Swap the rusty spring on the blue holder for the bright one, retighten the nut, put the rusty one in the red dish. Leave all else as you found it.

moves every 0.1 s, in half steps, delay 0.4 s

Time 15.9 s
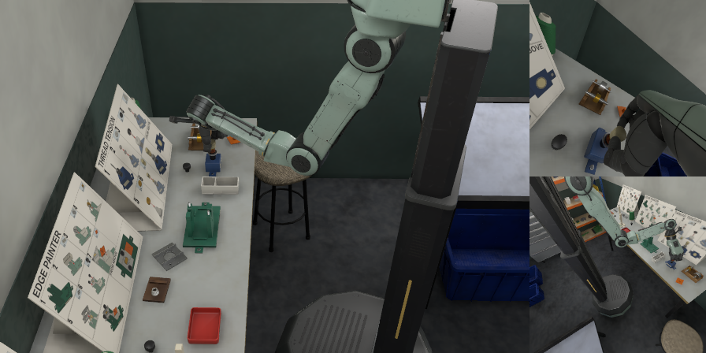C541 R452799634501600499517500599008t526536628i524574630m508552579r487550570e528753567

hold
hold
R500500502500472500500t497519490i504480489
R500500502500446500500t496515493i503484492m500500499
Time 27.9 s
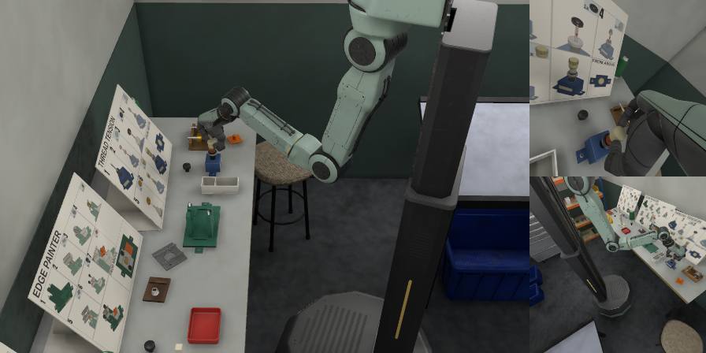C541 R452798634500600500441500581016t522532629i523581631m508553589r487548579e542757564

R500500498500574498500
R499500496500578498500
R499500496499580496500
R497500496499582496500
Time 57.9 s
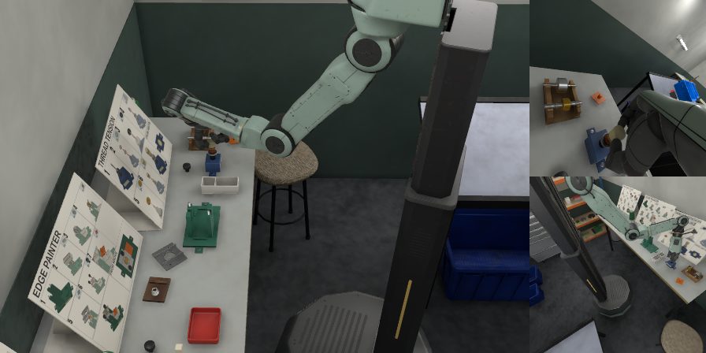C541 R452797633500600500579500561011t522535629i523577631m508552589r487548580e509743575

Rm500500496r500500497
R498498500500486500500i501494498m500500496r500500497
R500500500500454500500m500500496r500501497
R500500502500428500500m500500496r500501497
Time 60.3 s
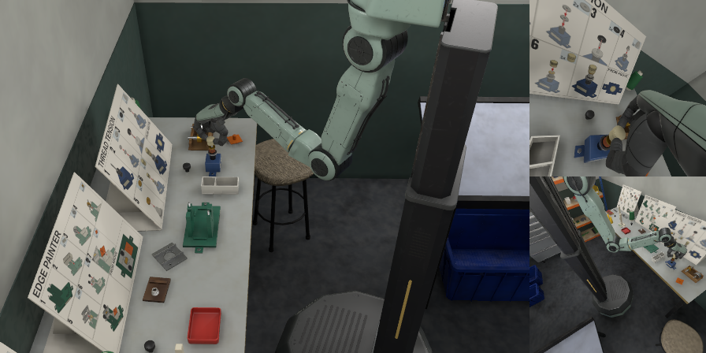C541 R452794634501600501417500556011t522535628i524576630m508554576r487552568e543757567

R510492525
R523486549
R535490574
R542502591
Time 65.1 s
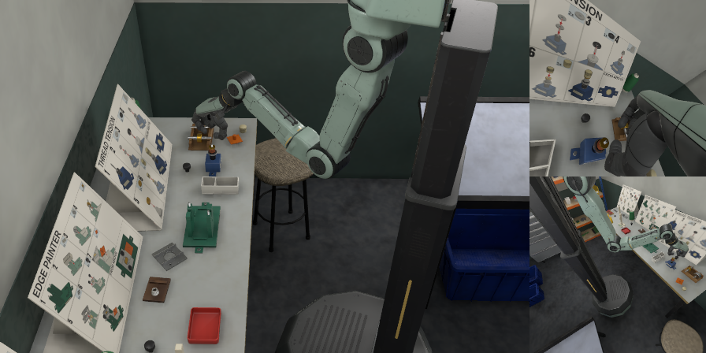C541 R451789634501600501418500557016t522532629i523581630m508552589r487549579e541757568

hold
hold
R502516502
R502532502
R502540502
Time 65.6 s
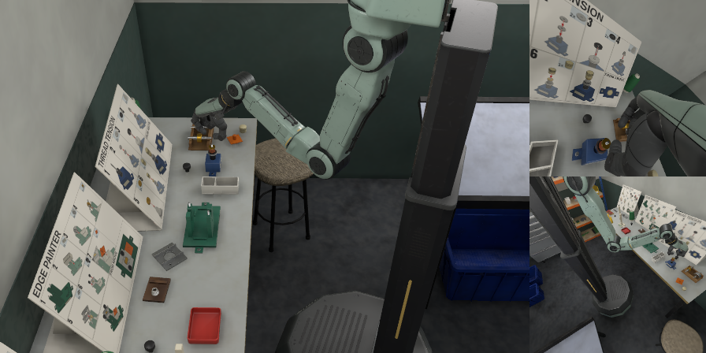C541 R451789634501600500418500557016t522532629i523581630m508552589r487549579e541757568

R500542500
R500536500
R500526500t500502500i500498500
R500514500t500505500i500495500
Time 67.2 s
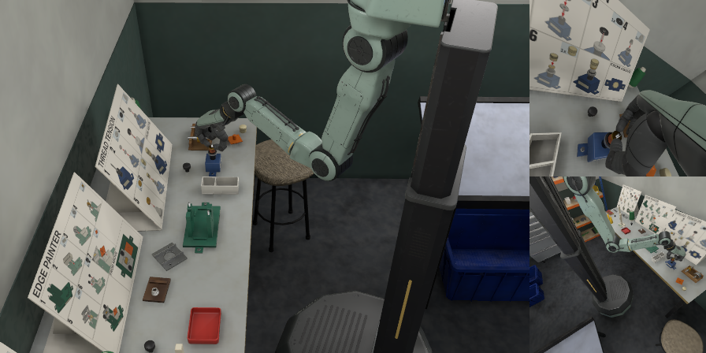C541 R451801635500600499417501557007t522535628i524570631m508552589r487549579e543757566

Ri500496498m500500496r500500497
Rm500500496r500500497
Rm500500496r500501497
hold
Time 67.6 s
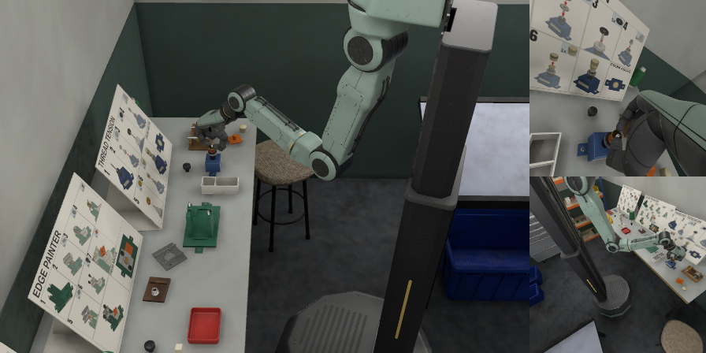C541 R451801635500600499417501556006t523537629i525571631m508553584r487549575e543757566

hold
R500476500m500501499r500501499
R504452501
R524456509500506502500
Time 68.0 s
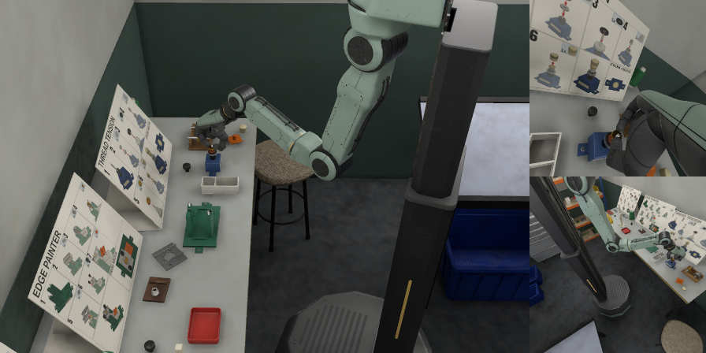C541 R451801635500600499417501556006t522537629i524571631m508553579r487549571e543757566

R547482515500512500500
R559516518500514500500
R559546520500516500500
R547568515500518500500
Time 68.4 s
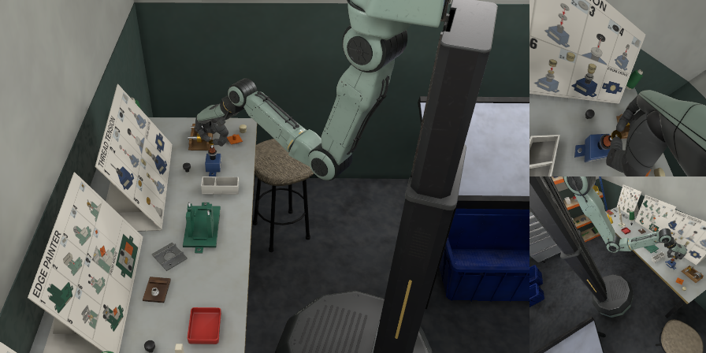C541 R452794635500600500418500557006t522537629i524571631m508554577r487550570e543757567

R530580510502518500500
R517584506502518498500
R508580503500516500500
R504564501502510500500
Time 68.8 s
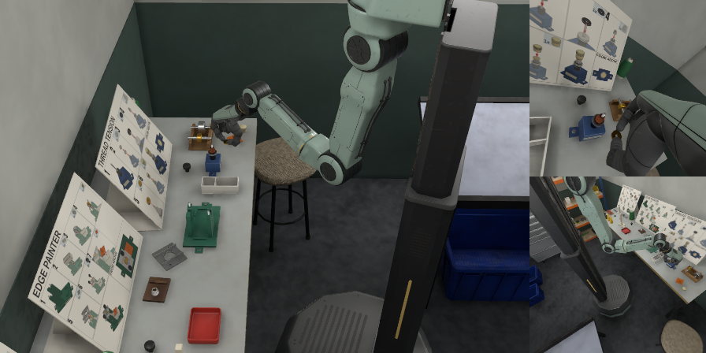C541 R465800639500600499425500566006t522537629i524571631m508554577r487551570e549759563

R502546500502506500500
R498524498
hold
R500500500
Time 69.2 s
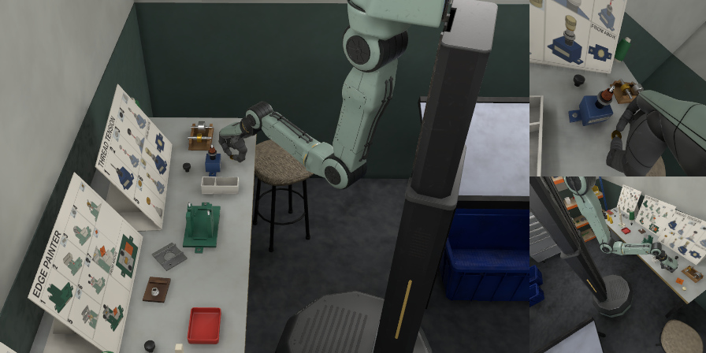C541 R469818640500600499434501575006t522537629i524571631m508554577r487551570e552759560

Rt500503499i501497499
Rt500501500i500499500
R500500500500502500500t500499500i500501500
hold
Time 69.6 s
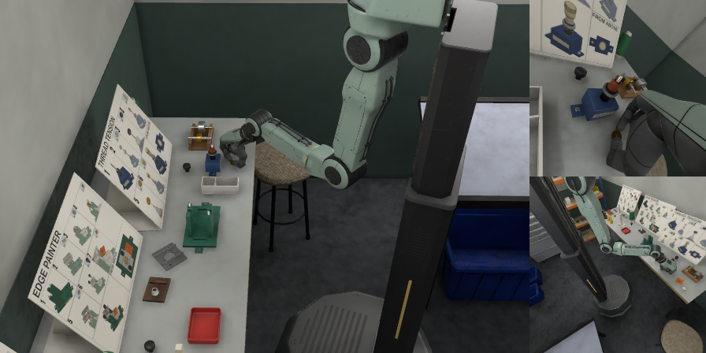C541 R468822640500600500435500576006t522537629i524571631m508554577r487551570e552759560

R498500500500498500500t500498500i500502500
Rt500497500i499505500m500499504r500499503
R500500500t500494500i499508500m500500507r500499506
Ri499507500m500499509r500499507
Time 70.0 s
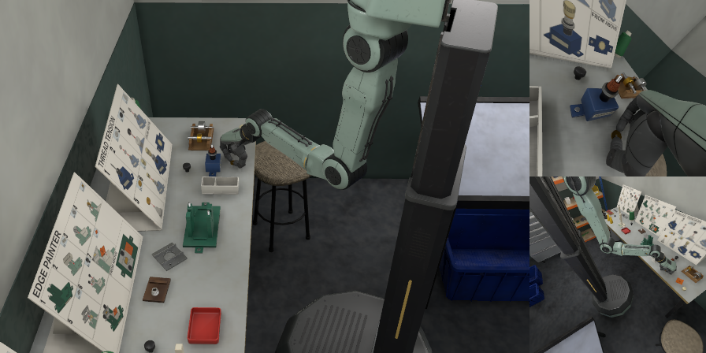C541 R469822640500600500436500577007t522537629i524571631m508554577r487551570e552759560

Rt500498500i499505500m500500507r500499506
R500496500t500502500i500502500m500500505r500499504
R500470500500496500500t500502500
R498440500500490500500i500499500
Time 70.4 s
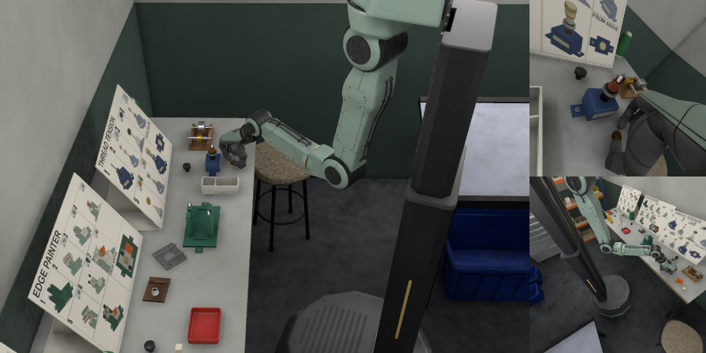C541 R468823640500600500435500576014t522532629i523577631m508553583r487549574e552759560

R492418497500484500500r500500501
R481404493500482500500
R460408488500482498500
R441426482498480498500
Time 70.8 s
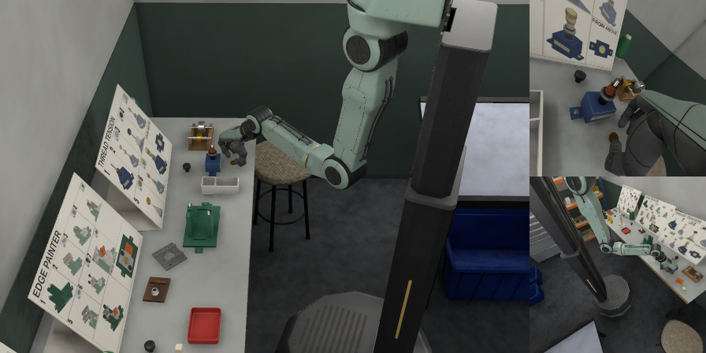C541 R468818640500600500433500575015t522533629i523580631m508553589r487548579e552759560

R432470478498480500500
R438514479498484500500
R464540487500490500500
R489546496
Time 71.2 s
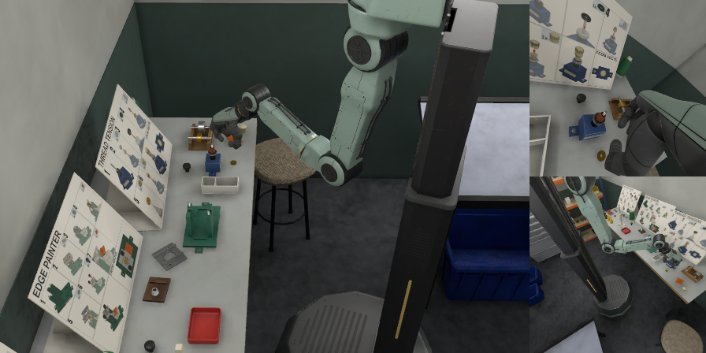C541 R462798638500600501424500565014t522533629i523580631m508553589r487548580e550759562

R500532498
R502512500t500501500i500498500
Rt500504500i501495500
R500500500500502500500i501495500
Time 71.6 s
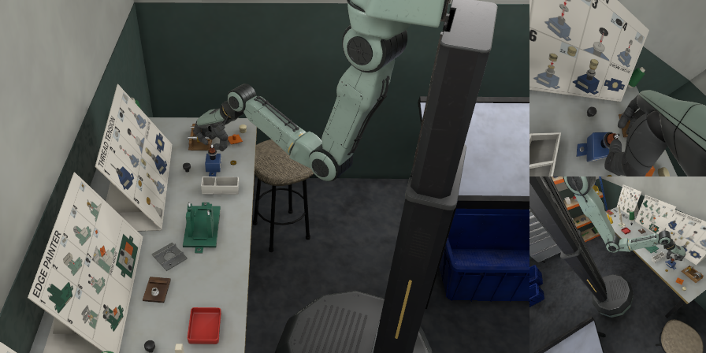C541 R451802635501600500418500557014t522533629i523580631m508553589r487548580e543757566

Rt500504500i501495500
Ri500495500
R500500500500498500500t500502500i500495500
Rt500502500i501495500
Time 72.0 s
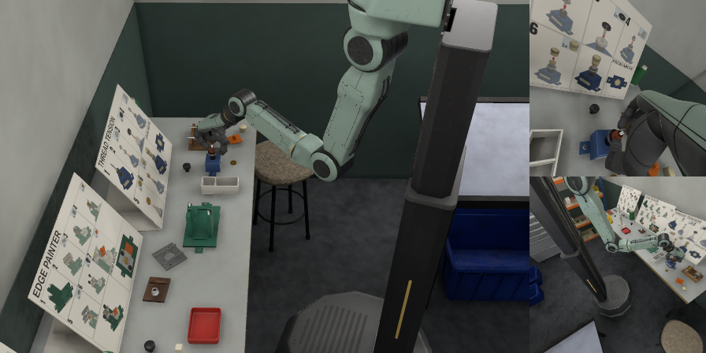C541 R452804635500600500418500557011t522535629i524576631m508553589r487548580e544757566

Rt500500499i500499500
Ri500498499r500500499
R500498500t500501498i500498498m500500496r500500497
R500484500t501503499i501496498r500500496
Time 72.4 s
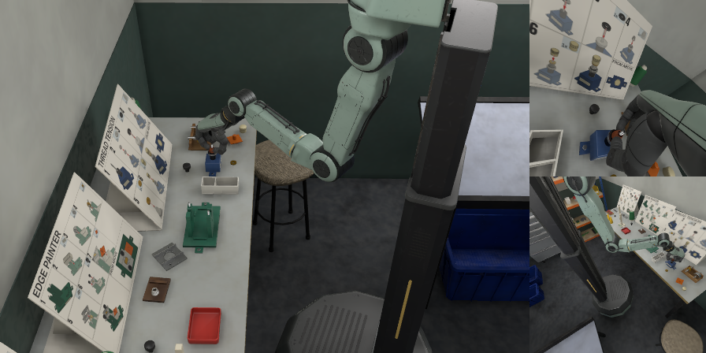C541 R451804635500600500418500557005t522538629i524571631m508553589r487548580e544757566

R500466500m500500496
R500452500t500503499m500500496r500500497
R501450494m500500496r500500497
R508462469498506500500m500500496r500501497
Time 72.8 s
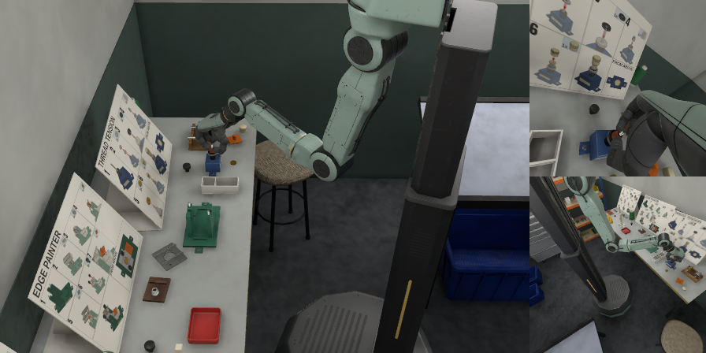C541 R452804635500600500418500557005t522538628i524570631m508553587r487548578e544757566

R515478437498510500500
R522490414500512500500
R524498403500514498500r500501498
R524502399500516498500
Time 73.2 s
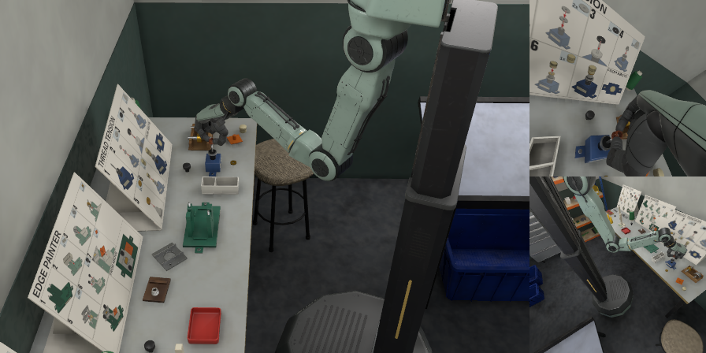C541 R452794633500600500418500557005t522537629i525570631m508553582r487548574e543757566

R522502400500516500500
R524502400498514500500
R524502400498514498500
R524506401498514498500
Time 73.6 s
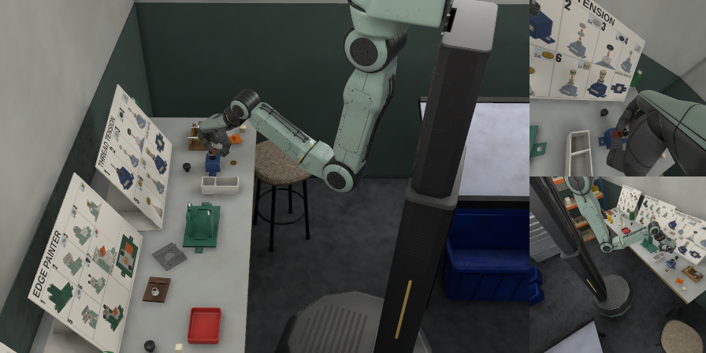C541 R457792614500600500425500566005t522537629i525570631m508553580r487550572e552759557

R522508404498512498500
R521512408498512498500
R521516410498514500500
R521524410498514498500
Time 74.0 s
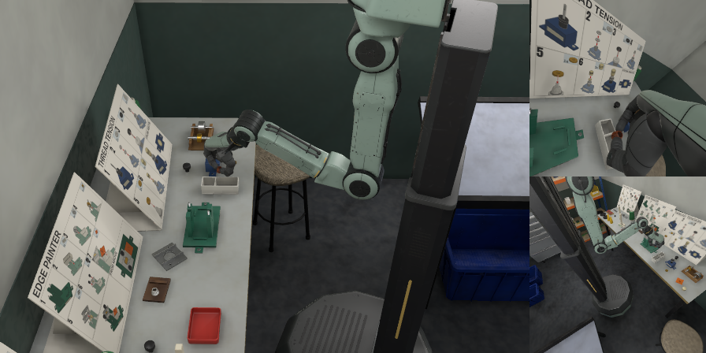C541 R462792592500600501433499574005t522537629i525570631m508553580r487550571e564760550

R519532408498512498500
R519544412498514498500
R518558418498514498500
R514572433498514498500
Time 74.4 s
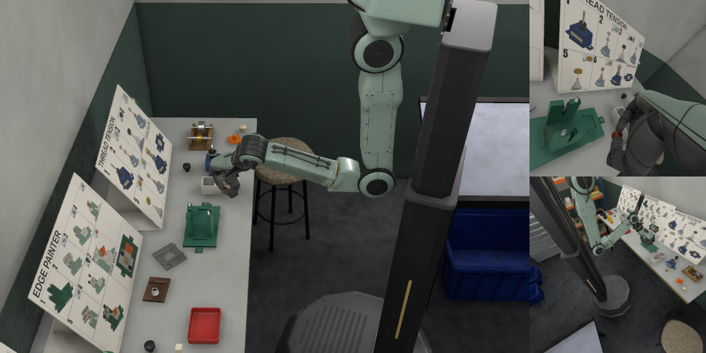C541 R467795571499600501441499581005t522537629i525570631m508553580r487550571e572759552

R511584452498514498500
R508580471496510499500
R502566486496506499500
R499542496498504498500
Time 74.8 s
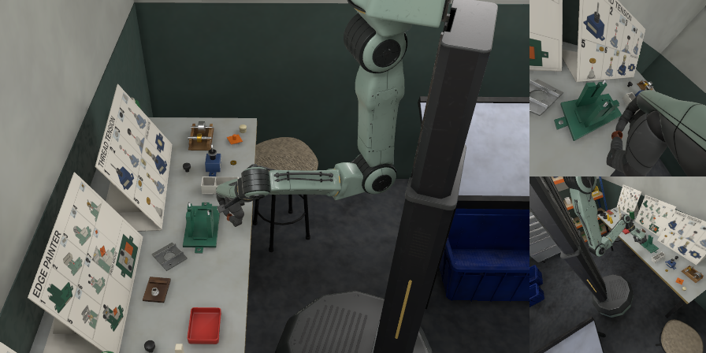C541 R472805552499600501450499587005t522537629i525570631m508553580r487550571e572759555

hold
hold
Rt501503499i500497499
Rt501501500i500499500
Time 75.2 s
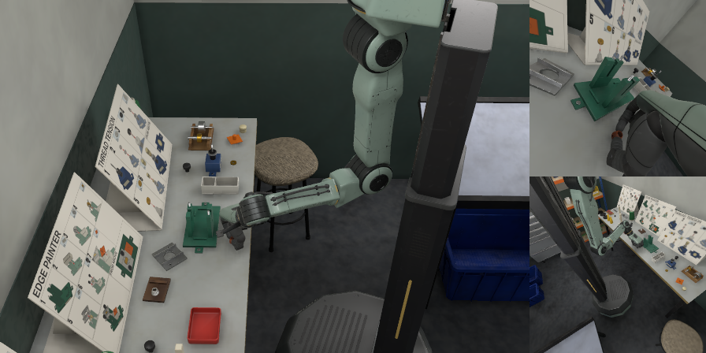C541 R473821547500600500457500590005t522537629i525570631m508553580r487550571e569759555

Rt500499500i501500500
Ri500501500
hold
Rt500499500i500502500
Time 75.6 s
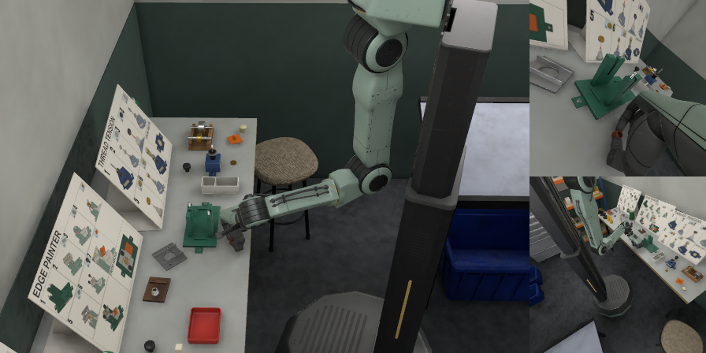C541 R473822547500600500457500590005t522537629i524570631m508553580r487550571e569759555

Rt500498500i500502500
Rt500495500i499506500m500500501r500500501
Ri499508500m500499505r500499505
Rt500498500m500500507r500499506
Rt500501500m499500507r500499506
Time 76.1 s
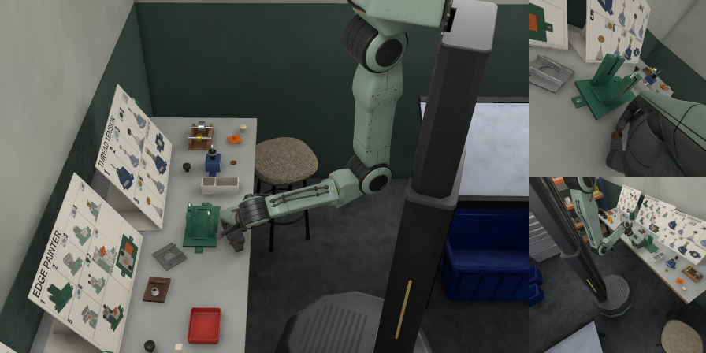C541 R473822547500600500457500590007t522536629i524571631m508553580r487550571e569759555

R500490500r500499504
R500470500
R501448494500498500500m500500501r500500502
R503432481500494500500
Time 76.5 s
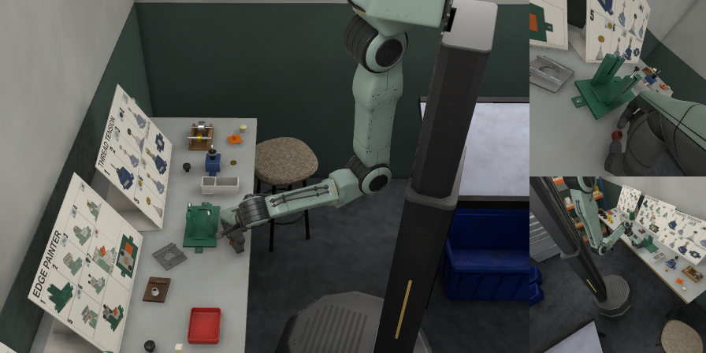C541 R473822547500600500457500590015t522532629i524579631m508552585r487549575e569759555

R508432456500490500500m500500501
R512444430500488500500
R513466409500488500500
R513486397500490498500
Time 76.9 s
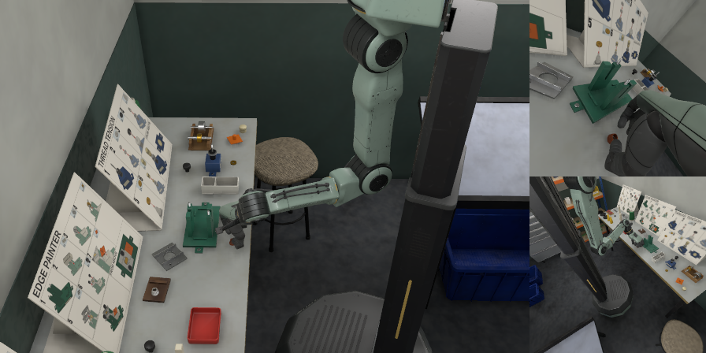C541 R473816546500600500457500590014t522533629i524580631m508553589r487548579e569759555

R515496395500490498500
R515500395498488498500
R517502394498488498500
R515500395498488498500
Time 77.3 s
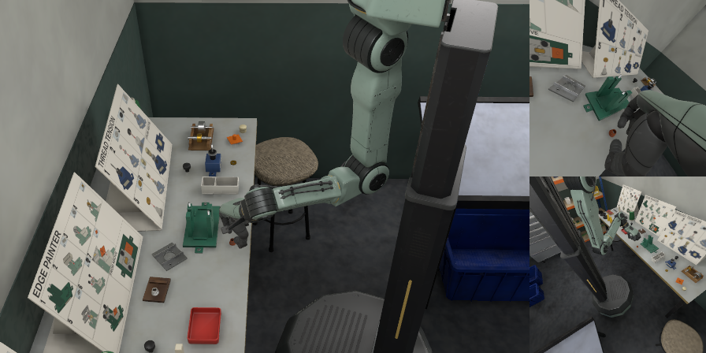C541 R475803532499600500449499586014t522533629i524580631m508552589r487549580e566760555

R490500404498488498500
R456500418498488498500
R425500446498488498500
R404500480498488498500
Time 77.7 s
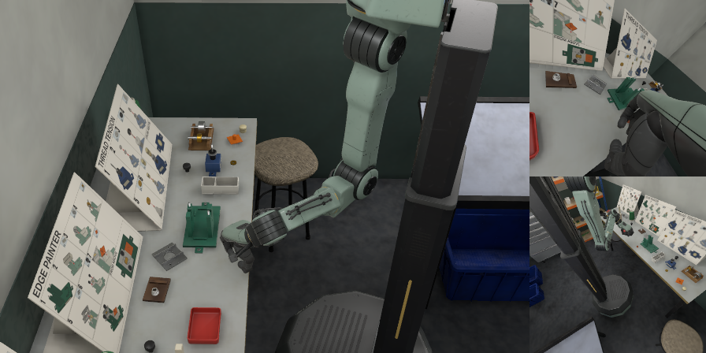C541 R479803509499600501443499582014t522533629i524580631m508553589r487549580e558760549

R395500503498488500500
R395498515498488500500
R398498521498488502500
R396500521498488502500
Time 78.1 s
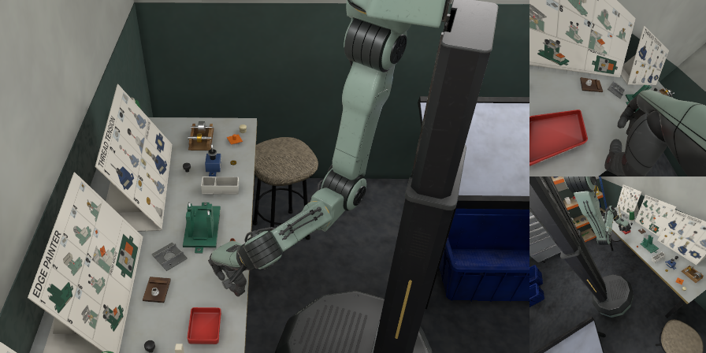C541 R471803492500600501435499576014t522533629i524580631m508552589r487549580e548758537

R396502521500490502500
R398502523500490502500
R418512518499490504500
R445526512499492504500
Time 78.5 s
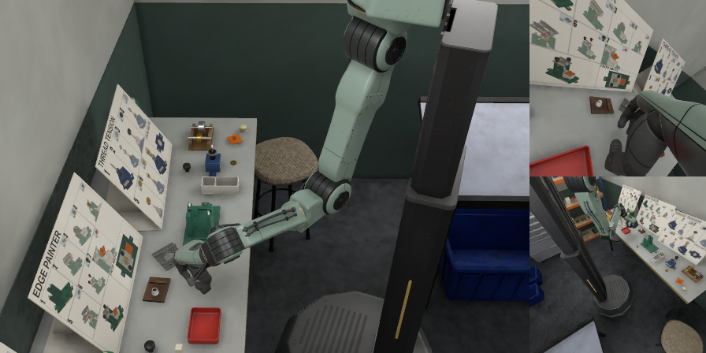C541 R448803494501600500429501570014t522533629i524580631m508553589r487549580e537755531

R473524508
R490510503500498502500
hold
hold
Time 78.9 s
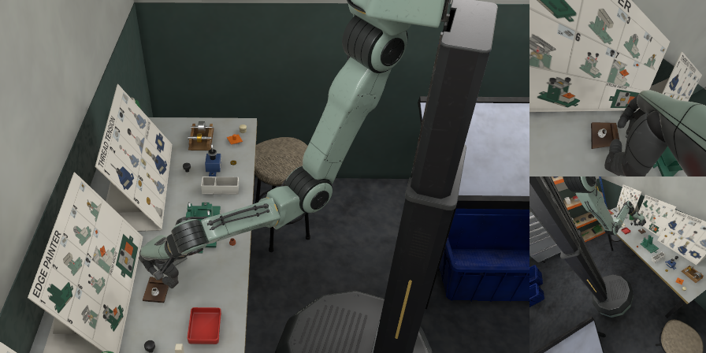C541 R427804498501600500423501564014t522533629i524580631m508553589r487549580e525751529

hold
hold
hold
R498516500
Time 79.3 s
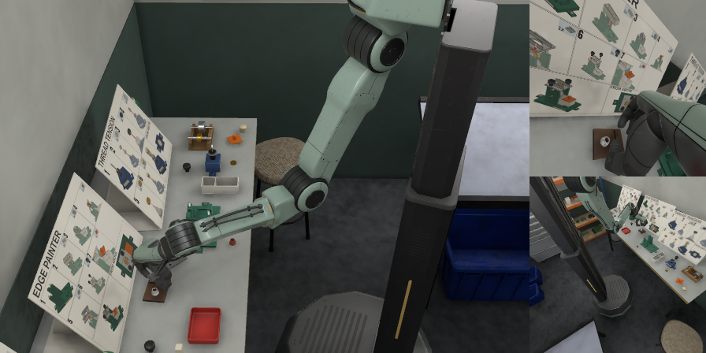C541 R423807499501600500422500562014t522533629i524580631m508553589r487549580e522750528

R494534501
R494542501
R496542501
R500536502500500502500
R500526502t500502500i500498499
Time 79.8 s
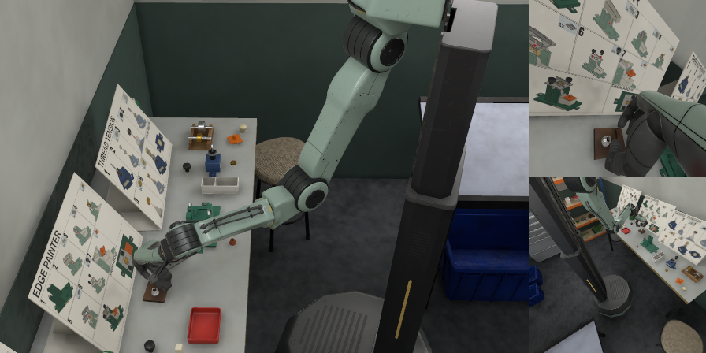C541 R423810499500600500422500562014t522533629i524580631m508553589r487549580e522750528

R500514500t500505500i500495499
R500504500500502500500i500495500
Ri500495500
R500500500500498500500i500495500
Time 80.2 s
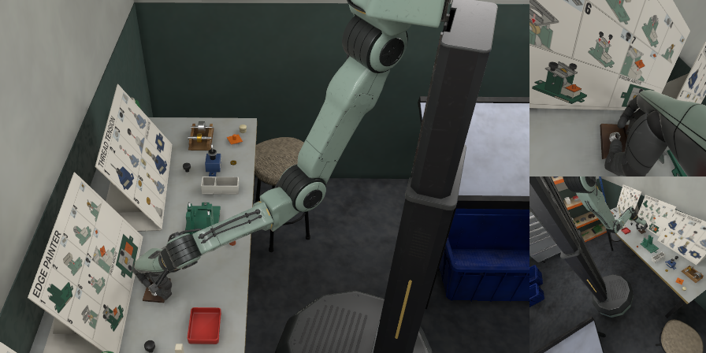C541 R422819499500600500422500562014t522533629i524580631m508553589r487549580e521749528

Rt500501500i501495500
Rt500502500i501495500
Rt500503500i501495500
Rt500499499i500499499
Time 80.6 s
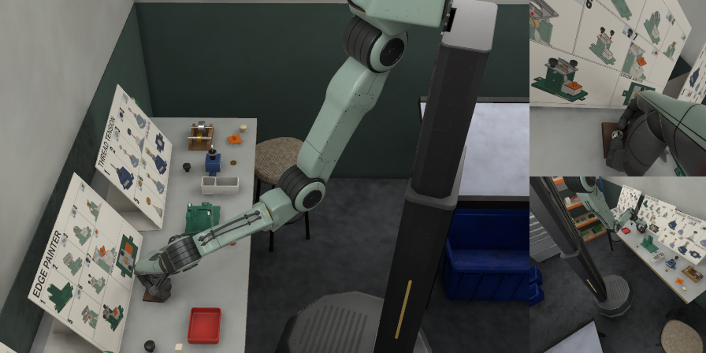C541 R422820499500600500422500563007t522538629i524574631m508552589r487549580e521749527

R502496500t500501498i500498498m500500497r500500497
R502470502m500500496r500500496
R501438506t500503499i500497499
R503418522m500500496r500500497
